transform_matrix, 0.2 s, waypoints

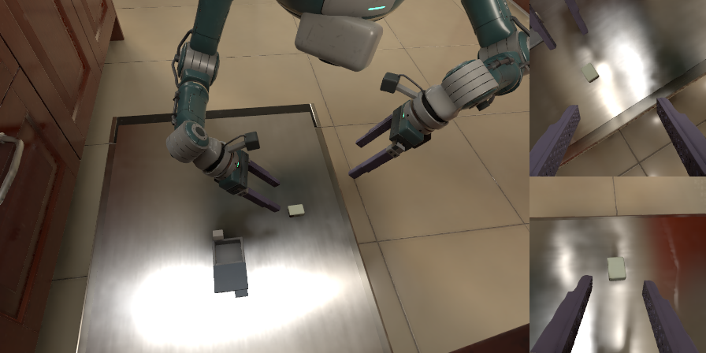R 273 -147 77, 8 69 -72, 99 -15 -4, 52. L 262 24 167, -18 -44 -88, -89 46 -5, 80. Camera 661 -244 670, -59 11 -80, 14 99 4
right matrix: 0.137 0.987 0.080 0.273 0.706 -0.153 0.691 -0.147 0.694 -0.038 -0.719 0.077; gripper: 0.052
left matrix: -0.421 -0.888 -0.183 0.262 -0.770 0.457 -0.444 0.024 0.479 -0.046 -0.877 0.167; gripper: 0.080

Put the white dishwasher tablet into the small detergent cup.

right matrix: 0.043 0.999 -0.010 0.280 0.690 -0.023 0.724 -0.127 0.723 -0.038 -0.690 0.057
left matrix: -0.421 -0.888 -0.184 0.262 -0.770 0.457 -0.445 0.024 0.479 -0.045 -0.876 0.167
